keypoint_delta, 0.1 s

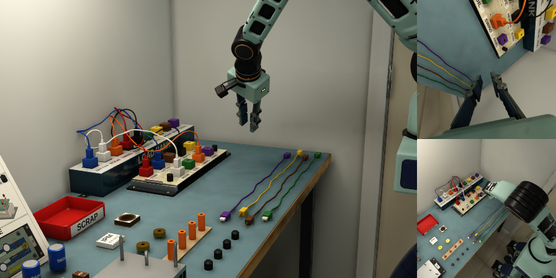R 106 340 1411, 5 82 58, -72 -37 59, 26. Base. Camera 479, 0 27 96, 100 1 0

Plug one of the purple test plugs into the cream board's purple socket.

R533535514535483511524497504 B500500500
